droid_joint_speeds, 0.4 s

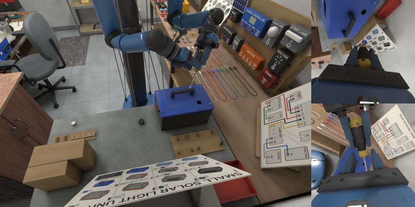R joints -8 2 113 41 -83 89, 506 -8 310, 34 70 -63, 85 6 53, 46. L joints -4 -2 116 44 -80 -90, 500 33 315, 41 -71 -57, 85 6 52, 33. Torso joints 845. Base. Camera 871 -472 726, -53 37 -76, 58 82 -1

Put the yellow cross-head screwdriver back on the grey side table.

[-0.08, 0.03, -0.13, -0.03, 0.13, -0.01, 0.51, 0.00, 0.00, 0.00, 0.00, 0.00, 0.00, 0.75, 0.000, 0.000, 0.000, 0.000]
